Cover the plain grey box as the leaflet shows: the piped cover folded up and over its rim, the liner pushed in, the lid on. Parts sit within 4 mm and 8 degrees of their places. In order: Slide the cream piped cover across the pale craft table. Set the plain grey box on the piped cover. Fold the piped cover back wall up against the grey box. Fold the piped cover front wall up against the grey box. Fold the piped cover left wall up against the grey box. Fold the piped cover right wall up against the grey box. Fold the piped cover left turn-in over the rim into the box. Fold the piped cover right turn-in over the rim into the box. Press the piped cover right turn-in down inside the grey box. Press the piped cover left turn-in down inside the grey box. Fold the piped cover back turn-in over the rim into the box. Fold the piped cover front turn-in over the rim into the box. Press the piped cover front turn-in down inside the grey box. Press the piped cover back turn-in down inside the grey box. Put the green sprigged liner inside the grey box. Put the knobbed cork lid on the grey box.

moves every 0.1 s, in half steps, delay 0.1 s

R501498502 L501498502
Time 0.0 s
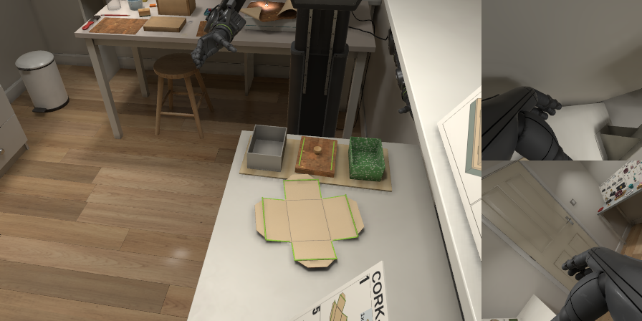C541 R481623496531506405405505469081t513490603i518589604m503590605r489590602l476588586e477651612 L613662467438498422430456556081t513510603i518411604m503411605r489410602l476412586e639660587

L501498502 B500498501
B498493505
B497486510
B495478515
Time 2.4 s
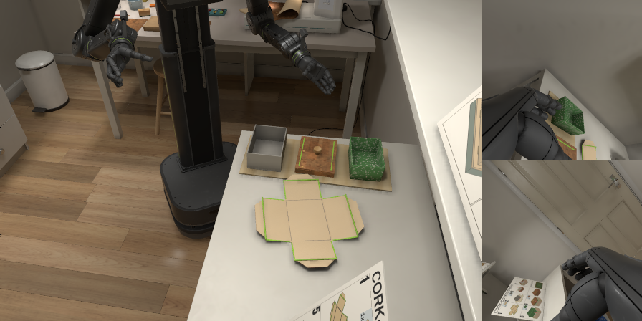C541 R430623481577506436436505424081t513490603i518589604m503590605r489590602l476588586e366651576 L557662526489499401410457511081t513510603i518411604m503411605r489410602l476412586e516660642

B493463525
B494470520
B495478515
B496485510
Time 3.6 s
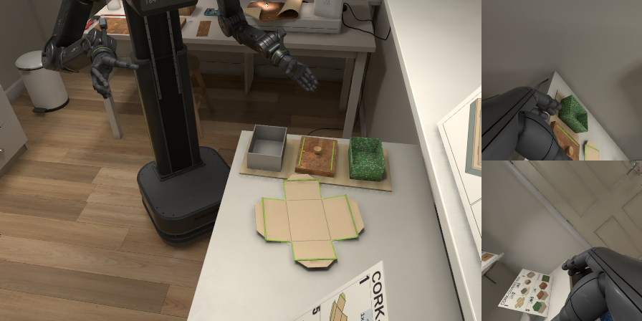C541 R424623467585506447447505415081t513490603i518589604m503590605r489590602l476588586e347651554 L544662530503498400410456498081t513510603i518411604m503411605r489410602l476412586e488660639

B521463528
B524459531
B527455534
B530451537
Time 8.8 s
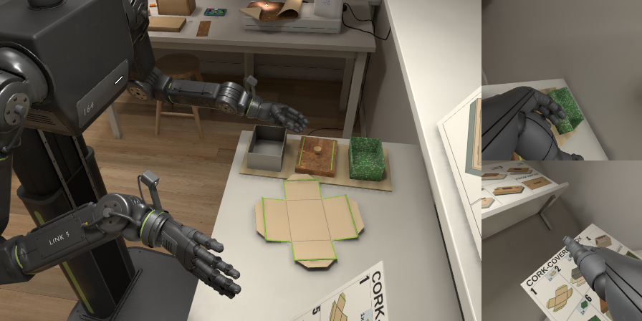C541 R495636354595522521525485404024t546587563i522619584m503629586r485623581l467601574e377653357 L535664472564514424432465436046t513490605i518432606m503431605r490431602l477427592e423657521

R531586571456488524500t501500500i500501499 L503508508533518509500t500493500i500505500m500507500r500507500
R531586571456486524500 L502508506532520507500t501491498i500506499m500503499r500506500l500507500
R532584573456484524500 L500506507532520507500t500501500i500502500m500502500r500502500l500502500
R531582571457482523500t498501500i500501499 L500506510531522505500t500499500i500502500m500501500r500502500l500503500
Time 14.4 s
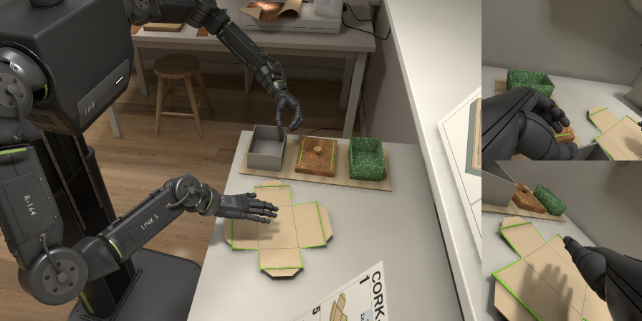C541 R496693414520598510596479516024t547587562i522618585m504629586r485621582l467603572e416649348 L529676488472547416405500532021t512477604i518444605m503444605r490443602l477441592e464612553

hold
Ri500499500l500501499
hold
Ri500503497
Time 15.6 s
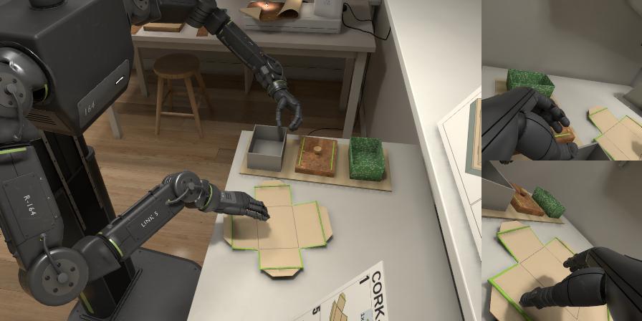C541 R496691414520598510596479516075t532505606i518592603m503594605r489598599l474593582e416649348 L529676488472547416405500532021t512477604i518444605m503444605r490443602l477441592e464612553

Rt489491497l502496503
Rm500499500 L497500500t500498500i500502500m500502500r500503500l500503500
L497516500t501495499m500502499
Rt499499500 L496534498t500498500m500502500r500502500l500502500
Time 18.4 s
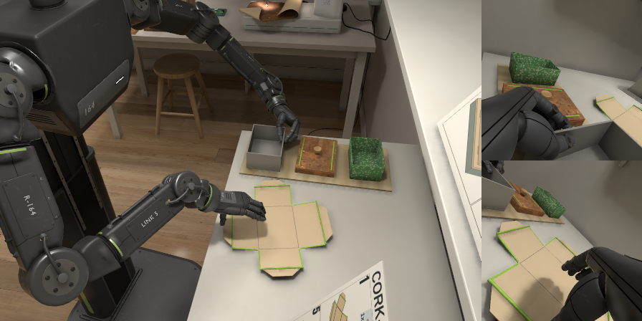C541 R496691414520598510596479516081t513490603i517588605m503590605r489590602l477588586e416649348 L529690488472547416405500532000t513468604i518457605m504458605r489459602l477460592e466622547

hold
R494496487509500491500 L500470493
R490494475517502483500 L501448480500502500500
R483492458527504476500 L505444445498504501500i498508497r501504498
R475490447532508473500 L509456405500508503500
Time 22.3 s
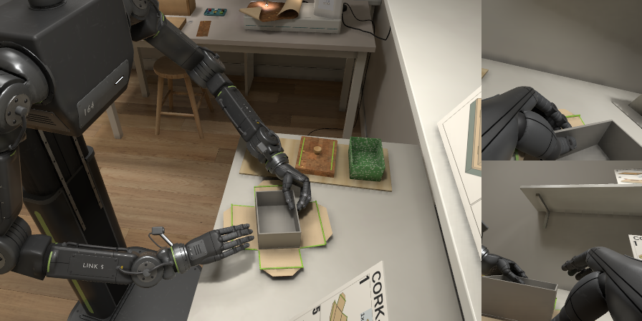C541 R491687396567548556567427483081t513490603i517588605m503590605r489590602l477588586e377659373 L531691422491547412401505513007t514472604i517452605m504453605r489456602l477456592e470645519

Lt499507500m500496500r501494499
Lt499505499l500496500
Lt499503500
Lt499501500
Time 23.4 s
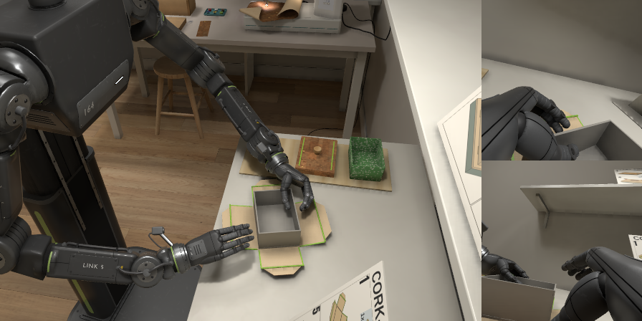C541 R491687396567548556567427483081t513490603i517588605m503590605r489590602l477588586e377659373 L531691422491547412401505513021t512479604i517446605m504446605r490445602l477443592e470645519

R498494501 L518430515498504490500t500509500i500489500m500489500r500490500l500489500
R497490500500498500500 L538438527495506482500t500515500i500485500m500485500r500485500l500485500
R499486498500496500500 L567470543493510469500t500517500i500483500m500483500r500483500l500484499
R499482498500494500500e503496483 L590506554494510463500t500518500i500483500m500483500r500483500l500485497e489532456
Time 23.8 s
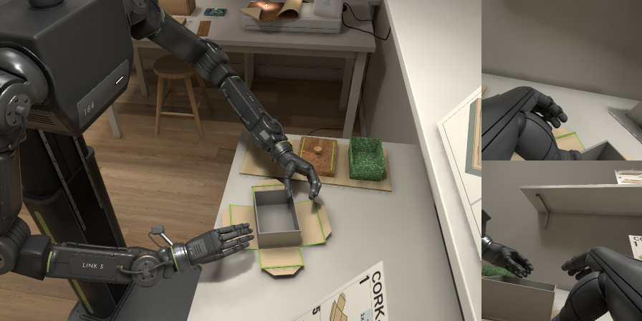C541 R491686396567549556567428483081t513490603i517588605m503590605r489590602l477588586e377659372 L534681425492546412402511515044t512490604i517433605m504433605r490432602l477430592e473640523

R500478500500494500500 L606530553500506466500t500518499i500483500m500483500r500484500l500487495
R501478502500492500500 L611538544512500472500m500486500r500486500l500491496
R501482502502492499500 L607532523524492486500i500492499l500494497
R501490502500492497500 L598524504533486494500l500497498
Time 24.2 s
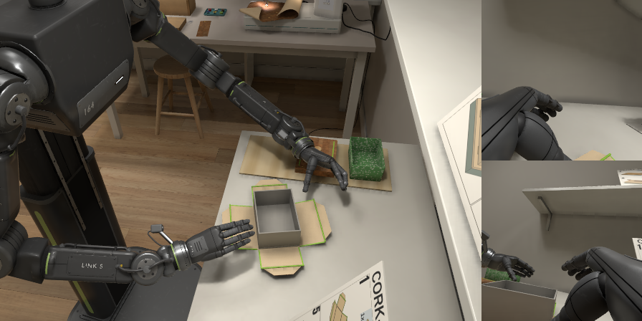C541 R491683396565549558567428485081t513490603i517588605m503590605r489590602l477588586e377658369 L551685432497548412406528519081t512510603i517413605m504412605r490412602l477414587e473644515

R501512502 L573530495530486498500
R501532502500496497500 L547538497523488498500
R498532501 L522534499
hold
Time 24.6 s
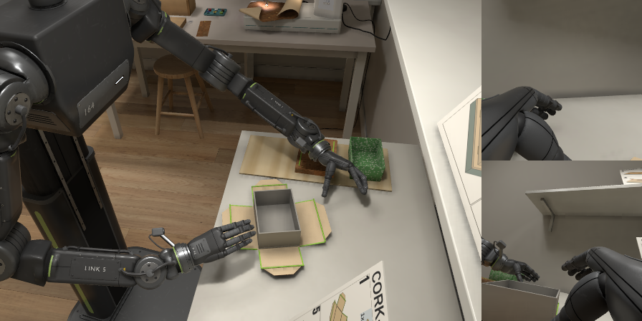C541 R492685396564548561567427487081t513490603i517588605m503590605r489590602l477588586e379658368 L563691432503560420405527517081t512510603i517412605m504411605r490410602l477415587e481640506

hold
hold
R498500501
hold
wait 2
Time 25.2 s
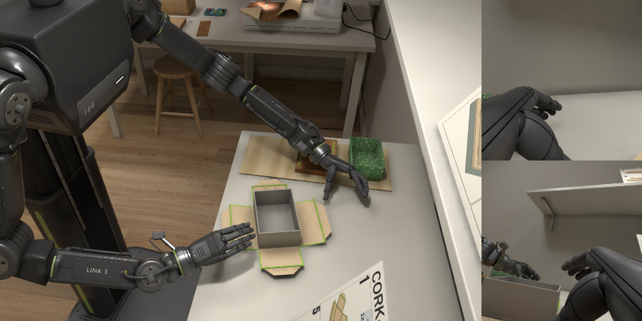C541 R491687396564547561567427487081t513490603i517588605m503590605r489590602l477588586e380659370 L564693433504562421405527516081t512510603i517413605m504411605r490410602l477415587e482641503

R498508501 L497508500
R501518502 L496518498
R502528503501500502500 L496526498501500502500
R503528505 L493528497
R506520508 L490520492
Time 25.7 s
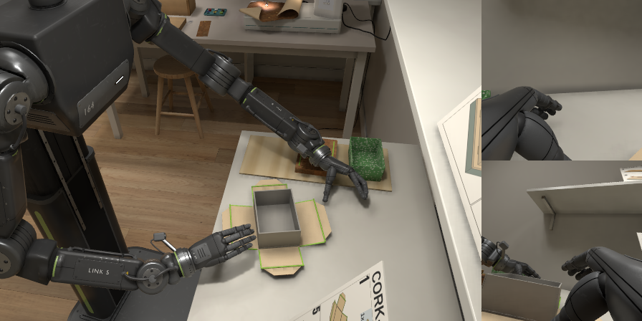C541 R492689397564547561567427487081t513490603i517588605m503590605r489590602l477588586e381660371 L563695432504562422405527516081t512510603i517413605m504411605r490410602l477415587e482641501

R512512514498500501500 L484512487
R514504517 L480504482
R515498518 L479498483
R518486515500498500500 L479486488500498500500
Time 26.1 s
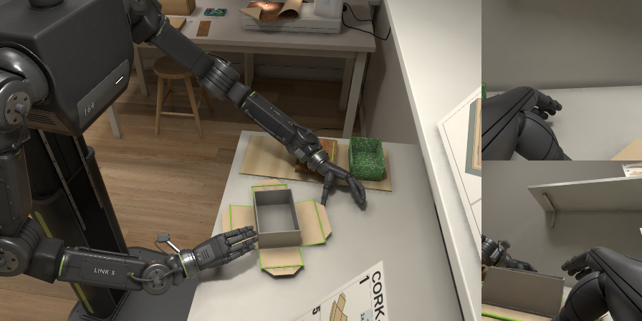C541 R493692399563548561567427487081t513490603i517588605m503590605r489590602l477588586e383660372 L562698431504562422405526516081t513510603i517413605m504411605r490410602l477415587e481643499

R521472512498496501500 L479472491500494500500
R525460512498492501500 L475460496498490501500
R530454511498490504500 L467454499497484502500t501501500
R539452514498486504500 L457452501495480503500
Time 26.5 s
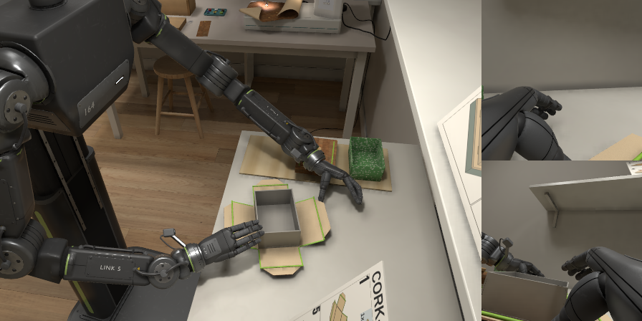C541 R497689401562549562568428489081t512489603i517588605m503590605r489590602l477588586e386660370 L559695429506562422404526514081t511510603i517413605m504411605r490410602l477415587e479643505

R546454517496482505500 L448454500495476506500t502501500
R554458521496480505500 L442460497495472506500t502501500e472502551
R558464523496480508500 L441468495495472506500
R554474521496482508500 L442476494495474506500
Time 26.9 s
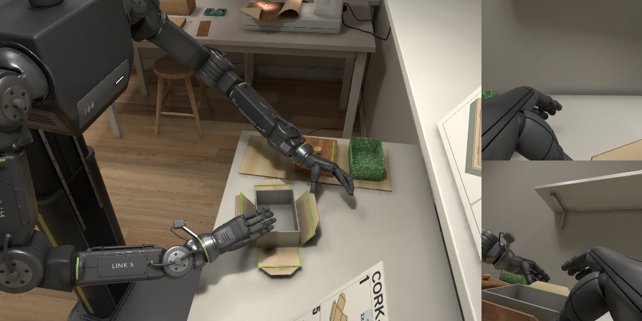C541 R504682404555551566571429496081t512489603i517588605m503590605r489590602l477588586e394658361 L552688429514561422403524501081t513510603i517413605m504410605r490410602l477415587e476642515

R545482515496484505500t501502501 L452482497495476503500
R516486498498492504500 L475484510499482498500
R492488481500500503500 L499482523504486492500
R483490465501510502500 L503478532510488483500t500501500
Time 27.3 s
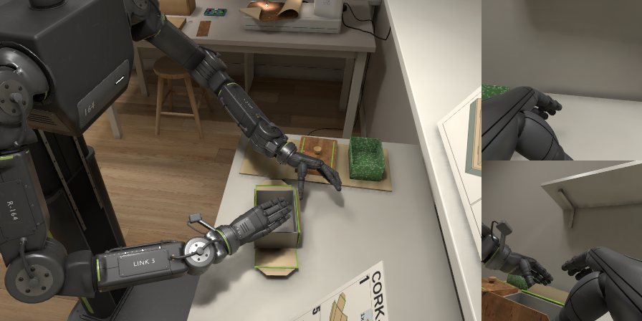C541 R511679406547554570573432504081t513490603i517588605m503590605r489590602l477588586e405655354 L545685429523560423403521487081t513510603i517412605m504410605r490410602l477415587e470645518

R489494456503516500500t499500500 L495476538517486476500
R495498452504522502500 L486474539521482468500t499500500
R500500451504524502500 L480474541525480466500e464514515
R502502450504526502500 L477474541525480463500e466514514
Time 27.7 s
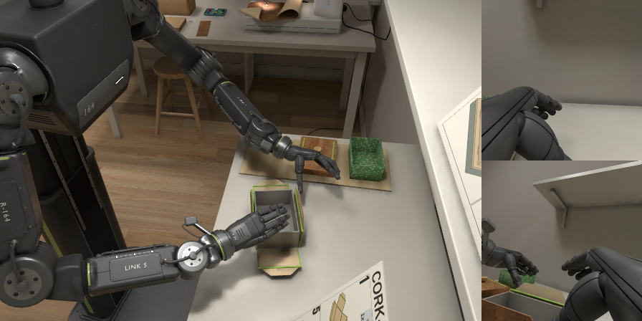C541 R510678400551554567574433498081t513490603i517588605m503590605r489590602l477588586e401654353 L545681434536562430407533482081t513511603i517412605m504410605r490410602l477415587e467646521

R504502451504526502500 L476476542527478462500e465512513
R506506449504526502500 L466482541527478462500
R508508448504526502500 L453490541527478462500
R510516444504526502500 L434502542525480463500
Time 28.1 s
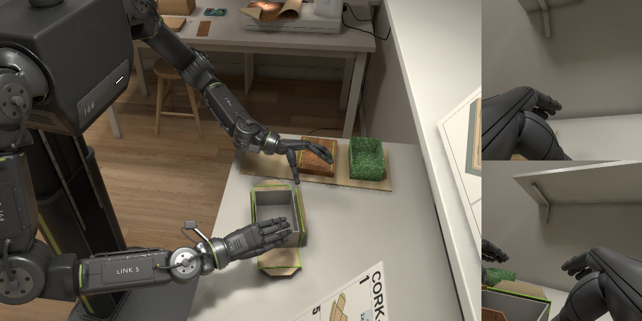C541 R511678392559553561574434486081t512490603i517588605m503590605r489590602l477588586e397656355 L542678441555562445418553478081t513511603i517412605m504410605r490410602l477415587e461648524

R511522443504526502500 L418510543525480463500
R515528441505526504500 L402520542525480463500e437516515
R516530440504526502500 L389526541525480463500
R518534439504524502500 L384532540526480464500
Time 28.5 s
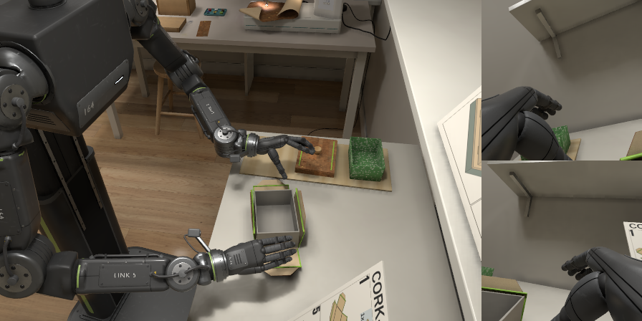C541 R513681383566553553572435474081t512490603i517588605m503590605r489590602l477588586e396658360 L531678449573556461433571479081t513511603i517412605m504410605r490410602l477415587e451650526

R517534441504524502500 L387532538523482467500e417520497
R514530451504520502500 L401528533521484471500e414522489
R510524461504516502500 L421524526516488477500e422518486
R506514477501512502500 L448516517511492485500e446512489
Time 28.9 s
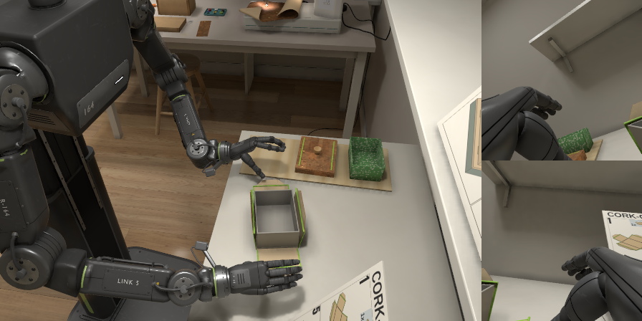C541 R516686373572552546569437464081t512490603i517588605m503590605r489590602l477588586e398660365 L515683455585546475449585483081t513511603i517412605m504410605r490410602l477415587e440653527

R502508486
R501502494
hold
hold
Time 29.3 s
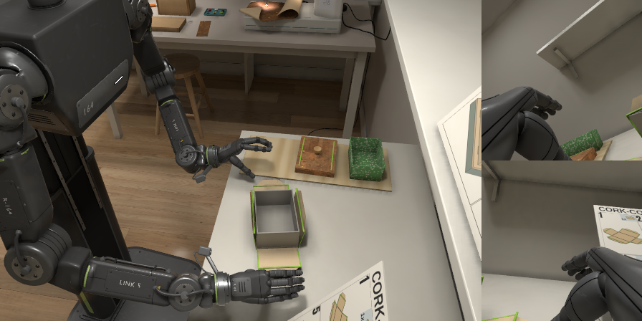C541 R517688370574552543567438460081t512490603i517588605m503590605r489590602l477588586e399660367 L509685458589542480455588486081t513511603i517412605m504410605r490410602l477415587e433654525

hold
hold
L497500500
hold
hold
L498500501
hold
L498500501
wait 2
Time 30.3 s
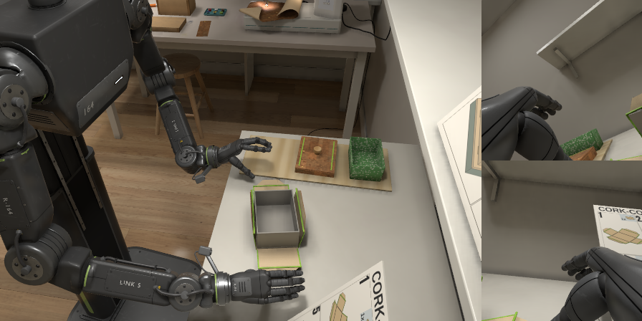C541 R517688370574553542567438460081t512490603i517588605m503590605r489590602l477588586e399660367 L509685458589542481455588486081t513511603i517412605m504410605r490410602l477415587e433655525

R496508501502502499500 L502508499500502500500
R492518503502504499500 L506518498500504500500e499504491
R489524505502506499500 L510526498500506500500e496506488
R490526507500506500500 L512526499500508500500e497508485
R495520511 L513520494
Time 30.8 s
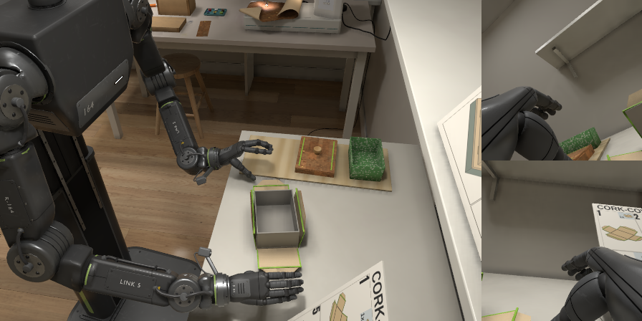C541 R517690370574552542567438459081t512490603i517588605m503590605r489590602l477588586e399661370 L509687457589542480455588486081t513511603i517412605m504410605r490410602l477415587e433655524

R505512514 L514510488
R510504518 L516504484
R514498520 L516498481
R511486522499498498500 L513488481501502502500
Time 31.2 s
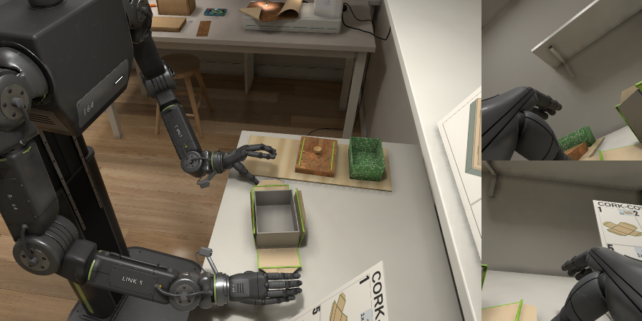C541 R517693372575552540566438458081t512490603i517588605m503590605r489590602l477588586e400662374 L512690456588541477455589488081t513511603i517412605m504410605r490410602l477415587e433656522

R507472524495496496500 L509474479501506502500
R504460527491490494500e496500491 L508464477503510505500
R503454532488486494500t501499500 L508458473505516507500
R502452540484482492500 L509458467506520508500t501500500
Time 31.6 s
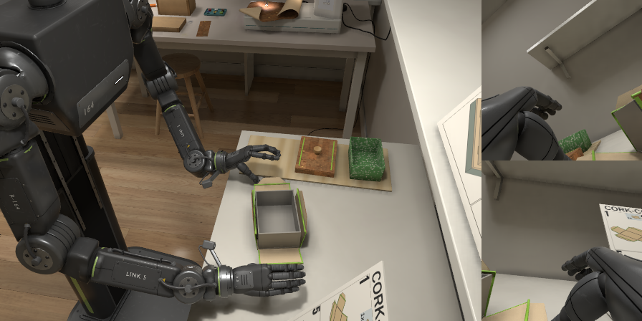C541 R518690376575552541566436460081t512490603i517588605m503590605r489590602l477588586e400662374 L514687452587543475454588490081t512511603i517412605m504410605r490410602l477415587e435656521

R501452546481480491500 L511458460505524511500
R502454555478476489500 L511460453506528513500
R503456559476472487500 L512464448508530514500
R505462563476472487500 L514470446509530513500
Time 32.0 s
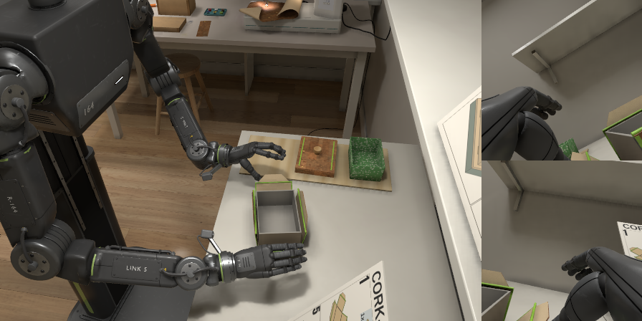C541 R519683382573553543566430474081t512489603i517588605m503590605r489590602l477588586e400661370 L516681446581549467448585498081t512511603i517412605m504410605r490410602l477414587e437655524

R504470561478474489500 L514474446509528513500
R502478555479478491500 L510482451508526511500
R504482544483480493500 L510486461505522511500
R509484520487486495500 L513486484505514507500
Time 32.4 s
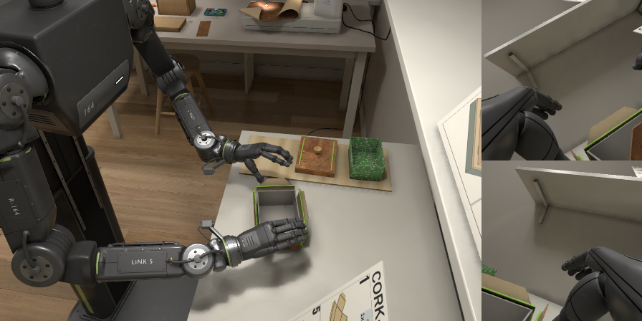C541 R520678391571554546564424490081t512489603i517588605m503590605r489590602l477588586e402660366 L518678439572556459443581509081t513511603i517412605m504410605r490410602l477414587e442654525

R520486498490490500500 L521482505504504502500
R537498494492494503500 L534478510
R549510500492496503500 L546474502503496498500
R541518513492496503500 L539478490505494497500
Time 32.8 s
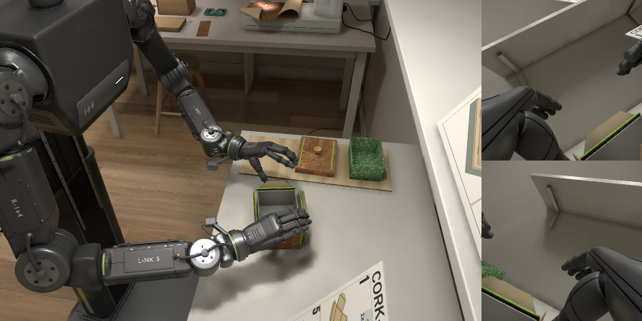C541 R523676394568556547563423502081t513489603i517588605m503590605r489590602l477588586e407658362 L521675436567559456441579516081t513511603i517412605m504410605r490410602l477414587e445653525

R525518522492496506500 L522486479506492498500
R509512520492498506500 L508496470508490497500
R502506513492498506500 L500502461508488497500
L497510461508488497500
